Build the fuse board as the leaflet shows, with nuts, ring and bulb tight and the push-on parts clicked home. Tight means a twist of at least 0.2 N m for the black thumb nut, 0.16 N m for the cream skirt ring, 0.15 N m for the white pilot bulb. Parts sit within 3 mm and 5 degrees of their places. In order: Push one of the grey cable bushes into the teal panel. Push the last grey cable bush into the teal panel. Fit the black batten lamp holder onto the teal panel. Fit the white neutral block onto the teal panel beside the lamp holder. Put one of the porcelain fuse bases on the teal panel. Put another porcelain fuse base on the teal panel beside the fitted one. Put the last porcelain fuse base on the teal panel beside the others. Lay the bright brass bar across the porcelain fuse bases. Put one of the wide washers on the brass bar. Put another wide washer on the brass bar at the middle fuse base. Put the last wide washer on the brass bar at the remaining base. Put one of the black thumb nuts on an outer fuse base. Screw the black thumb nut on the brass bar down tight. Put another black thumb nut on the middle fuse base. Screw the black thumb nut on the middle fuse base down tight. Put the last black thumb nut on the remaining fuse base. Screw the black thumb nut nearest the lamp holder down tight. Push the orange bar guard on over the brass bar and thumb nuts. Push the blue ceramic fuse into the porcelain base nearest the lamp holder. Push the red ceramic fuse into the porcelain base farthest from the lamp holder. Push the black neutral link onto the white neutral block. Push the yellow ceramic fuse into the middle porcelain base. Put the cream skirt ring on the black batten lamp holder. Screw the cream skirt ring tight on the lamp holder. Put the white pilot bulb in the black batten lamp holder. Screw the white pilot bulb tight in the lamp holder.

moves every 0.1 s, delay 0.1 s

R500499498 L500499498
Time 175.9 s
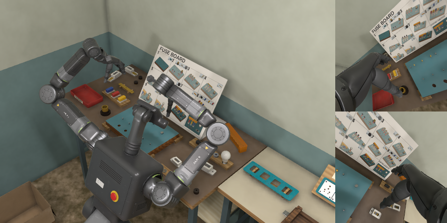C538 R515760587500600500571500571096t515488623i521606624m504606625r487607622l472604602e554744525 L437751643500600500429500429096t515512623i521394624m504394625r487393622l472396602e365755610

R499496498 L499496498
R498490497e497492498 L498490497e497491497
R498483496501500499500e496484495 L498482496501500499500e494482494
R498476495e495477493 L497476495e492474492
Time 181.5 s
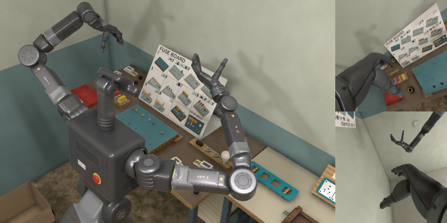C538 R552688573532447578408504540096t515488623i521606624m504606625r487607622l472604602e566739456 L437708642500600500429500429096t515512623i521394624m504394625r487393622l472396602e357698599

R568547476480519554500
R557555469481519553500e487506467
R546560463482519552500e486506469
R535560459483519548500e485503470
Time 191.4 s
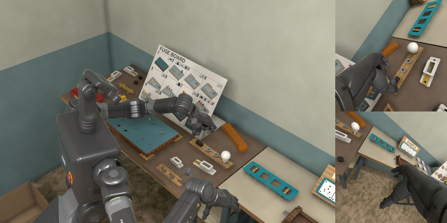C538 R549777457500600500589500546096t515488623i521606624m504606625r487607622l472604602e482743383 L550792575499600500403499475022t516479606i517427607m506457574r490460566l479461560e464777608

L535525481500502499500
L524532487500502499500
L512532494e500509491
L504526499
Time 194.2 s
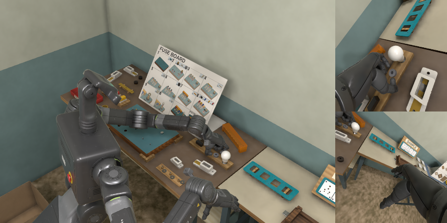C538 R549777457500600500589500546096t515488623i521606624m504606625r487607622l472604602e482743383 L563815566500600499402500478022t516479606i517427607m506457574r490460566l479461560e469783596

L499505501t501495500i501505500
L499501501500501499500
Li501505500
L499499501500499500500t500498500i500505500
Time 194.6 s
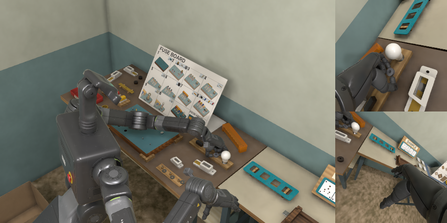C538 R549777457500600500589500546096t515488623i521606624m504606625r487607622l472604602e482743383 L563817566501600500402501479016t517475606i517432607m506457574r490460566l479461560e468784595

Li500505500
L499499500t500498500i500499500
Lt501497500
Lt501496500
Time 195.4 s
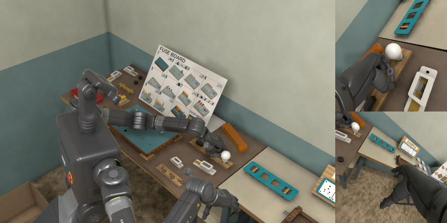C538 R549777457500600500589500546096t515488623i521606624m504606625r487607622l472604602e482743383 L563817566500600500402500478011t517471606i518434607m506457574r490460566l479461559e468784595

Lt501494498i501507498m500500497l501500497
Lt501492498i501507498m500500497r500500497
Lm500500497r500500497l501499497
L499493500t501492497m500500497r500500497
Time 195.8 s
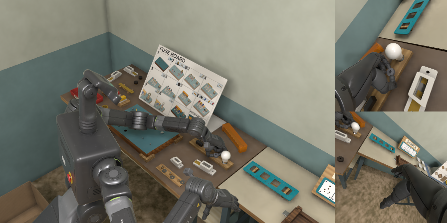C538 R549777457500600500589500546096t515488623i521606624m504606625r487607622l472604602e482743383 L563817566500600500402500478010t517471606i518435607m506457570r490460562l479461556e468784595

L499483501m500500497r500500497l500500498
L496473502500501500500m500500497r500500497l500500498
L489467505500503500500
L478468509500505500500m500500497r499499498l500499498
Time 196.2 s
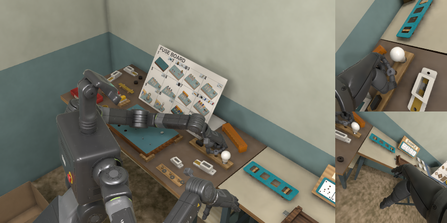C538 R549777457500600500589500546096t515488623i521606624m504606625r487607622l472604602e482743383 L562810566500600500402500479010t517470606i518435608m506456566r491460559l479460553e469782596

L465474513500508500500e481498530
L455483517500511500500
L450491520500512500500m500499499r500499499l500499499
L447496521500513501500
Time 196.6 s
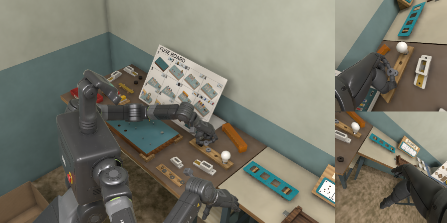C538 R549777457500600500589500546096t515488623i521606624m504606625r487607622l472604602e482743383 L548801572501600500400501491010t517470606i518435608m506456564r490459557l479459552e462781607

L447497520500513501500
L446497520499513501500r500498499
L446497521499513500500
L446497521500513500500
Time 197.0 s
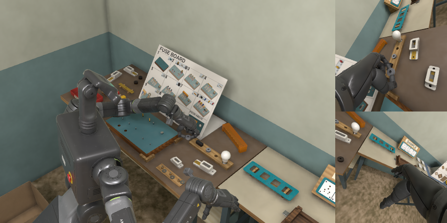C538 R549777457500600500589500546096t515488623i521606624m504606625r487607622l472604602e482743383 L526799581501600500400501509010t517470606i518435608m506456563r490458556l478458551e444784621

L447498521500513501500
L447498521499514501500
L447498521499514501500
L447497521500513501500
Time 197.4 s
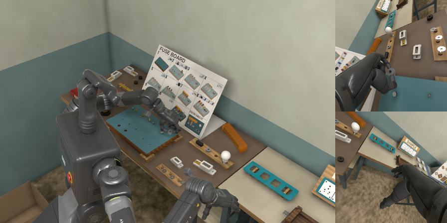C538 R549777457500600500589500546096t515488623i521606624m504606625r487607622l472604602e482743383 L505798589501600500404501528010t518470606i518435608m506456563r490457556l478458551e422782631

L447497521500513501500
L447498521499513500500e432463509
L448498521499513500500e430451505
L448497521499513501500
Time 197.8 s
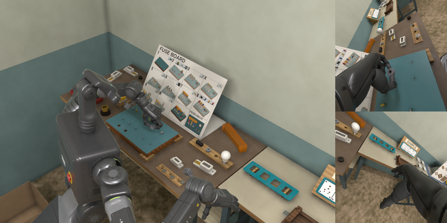C538 R549776457500600500589500546096t515488623i521606624m504606625r487607622l472604602e482743383 L483798598501600500411501545010t518470606i518435608m506456563r490457556l478458551e396772637

L449497520500513501500
L450498519500513501500e451409484
Re500500501 L450498520500512500500e462414476
L451499522499511500500
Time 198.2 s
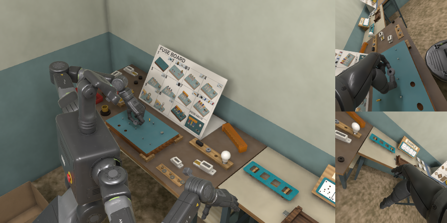C538 R549776457500600500589500546096t515488623i521606624m504606625r487607622l472604602e482743383 L464797605500600500419500559010t518470606i518435608m506456563r490457556l478458551e371741635

L452501523499511499500
L458511518499510500500
L471518513500507500500
L484522508500505501500
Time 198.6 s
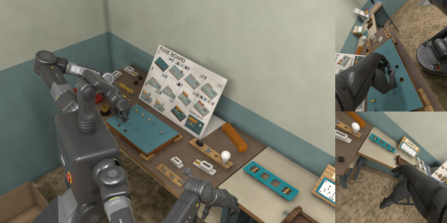C538 R549776457500600500589500546096t515488623i521606624m504606625r487607622l472604602e482743383 L444799614501600500430501571010t518470606i518435608m506456563r490457556l478458551e360721624

L494521504
L499515501
L501507500
L501502500
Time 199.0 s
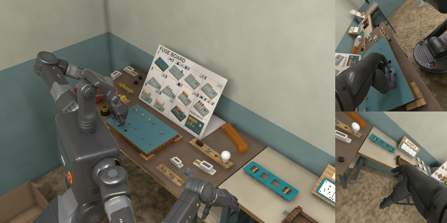C538 R549776457500600500589500546096t515488623i521606624m504606625r487607622l472604602e482743383 L441806615501600499432501574010t518470606i518435608m506456563r490457556l478458551e360723625

hold
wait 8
L502500501
hold
hold
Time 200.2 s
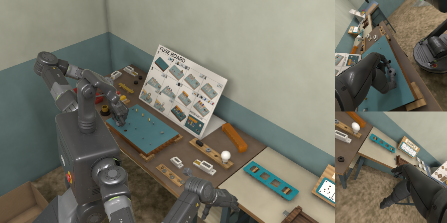C538 R549776457500600500589500546096t515488623i521606624m504606625r487607622l472604602e482743383 L441807615501600500432501574010t518470606i518435608m506456563r490457556l478458551e360723625

L501500500
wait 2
L501500501
L501502502
L501503503
L501504503
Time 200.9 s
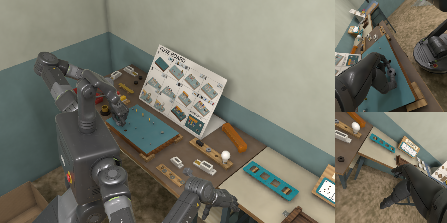C538 R549776457500600500589500546096t515488623i521606624m504606625r487607622l472604602e482743383 L441808615501600500432501574010t518470606i518435608m506456563r490457556l478458551e360723626

L501504502
L500505501
L500505500
L501504500
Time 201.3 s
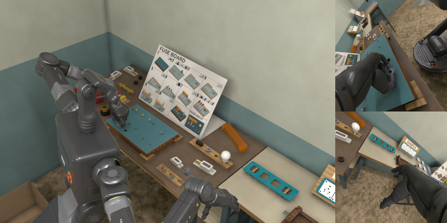C538 R549776457500600500589500546096t515488623i521606624m504606625r487607622l472604602e482743383 L441810616500600500432501574010t518470606i518435608m506456563r490457556l478458551e361724626

L501504500
L501505500
L501504500
hold
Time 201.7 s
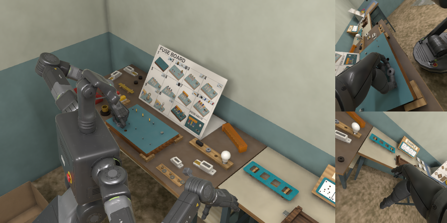C538 R549776457500600500589500546096t515488623i521606624m504606625r487607622l472604602e482743383 L441811616501600500432501574010t518470606i518435607m506456563r490457556l478458551e361725627

hold
L501501500
L501498500
hold
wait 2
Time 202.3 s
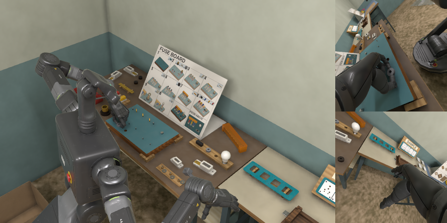C538 R549776457500600500589500546096t515488623i521606624m504606625r487607622l472604602e482743383 L441811616500600500432501574010t518470606i518435608m506456563r490457556l478458551e361725627

hold
Lt500494498i501506498
L501499500500501500500t500498499i500502499
Lt500501500i500499500
L501499501500500500500t500501500i500498500
L500499501500499500500t500502500i500498500
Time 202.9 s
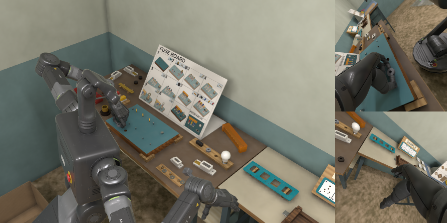C538 R549776457500600500589500546096t515488623i521606624m504606625r487607622l472604602e482743383 L441811616501600500433501574011t518471606i518434608m506456563r490457556l478458551e361725627

Lt500503500i500498500
Lt499506500i499495500m500500502r500501501l500501501
L501500500t499506500i499495499m500501506r500501502
Lm500502507r500502506l501502505
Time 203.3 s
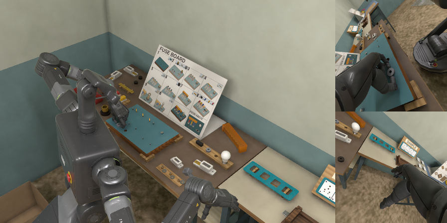C538 R549776457500600500589500546096t515488623i521606624m504606625r487607622l472604602e482743383 L441810616501600500432501574018t517476606i517430608m506456564r490458556l478459551e361725627

L501498500m500501507r500501504l501501504
L501489500i500499500m500500505l501502504
L503479500r500502503l500500504
L510475497500498500500m500499502r500502503
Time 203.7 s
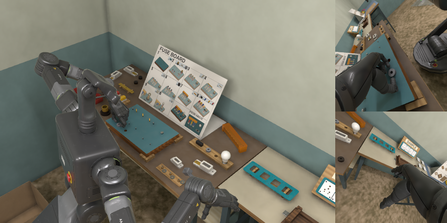C538 R549776457500600500589500546096t515488623i521606624m504606625r487607622l472604602e482743383 L441808616501600500432501574022t517479606i517427607m506457573r490459561l479461556e361724626

L520477494500496500500r500501503l500500502
L533484489500493500500l500500501
L544489485499491500500r500499501
L551494483499491501500r500499501
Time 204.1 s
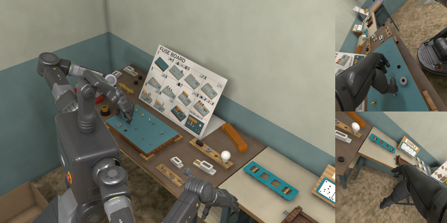C538 R549776457500600500589500546096t515488623i521606624m504606625r487607622l472604602e482743383 L451800612501600500427500569022t517479606i517427607m506456574r490461565l478461559e362725627

L553497482500490501500r500499501
L553499483500489500500
L552498483500489499500
L553498483500489499500
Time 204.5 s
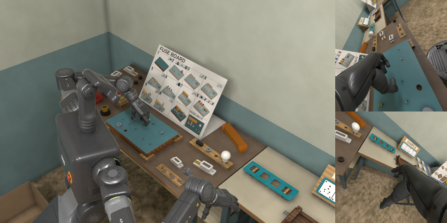C538 R549776457500600500589500546096t515488623i521606624m504606625r487607622l472604602e482743383 L472799605500600499418500558022t517479606i517427607m506456574r490460566l478461559e377752637

L553498481501489500500
L553499481501489500500
L553499481500490500500
L552499482500490500500
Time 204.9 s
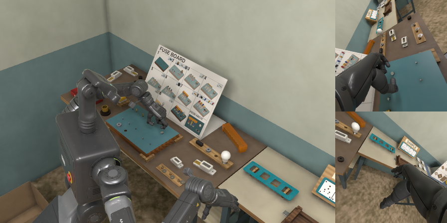C538 R549776457500600500589500546096t515488623i521606624m504606625r487607622l472604602e482743383 L494798597500600500410500544022t517479606i517427607m506456574r490460566l478461559e402774637

L551499482500490500500
L551499482501489499500
L552499482501489499500
L552499483500490499500
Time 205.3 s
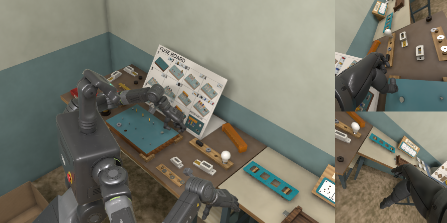C538 R549777457500600500589500546096t515488623i521606624m504606625r487607622l472604602e482743383 L515797589500600500405500531022t517479606i517427607m506456574r490460566l478461559e427780631

L551499483500490500500
L551499483500490500500
L551500483501490499500
L548505484501490499500
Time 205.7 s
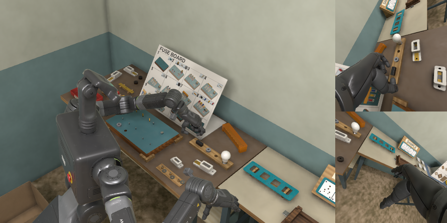C538 R549777457500600500589500546096t515488623i521606624m504606625r487607622l472604602e482743383 L537797581499600499401499517022t517479606i517427607m506456574r490460566l478461559e448780621

L544510485500491499500
L532517489500493499500
L518522495
L507522499
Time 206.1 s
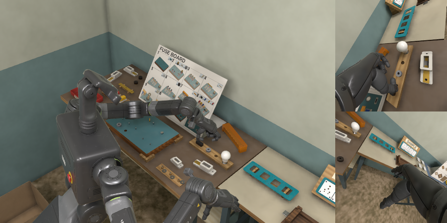C538 R549777457500600500589500546096t515488623i521606624m504606625r487607622l472604602e482743383 L553802575499600500400499505022t517479606i517427607m506456574r490460566l478461559e462779610

L501518501
L499510501500499500500
hold
hold
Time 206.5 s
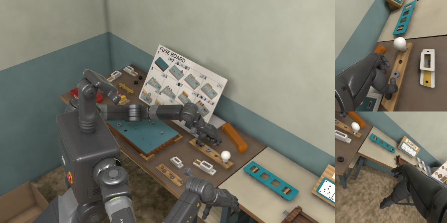C538 R549777457500600500589500546096t515488623i521606624m504606625r487607622l472604602e482743383 L555808575499600500400499504022t517479606i517427607m506456574r490460566l478461559e461782608

hold
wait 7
L498499500
L497498500
hold
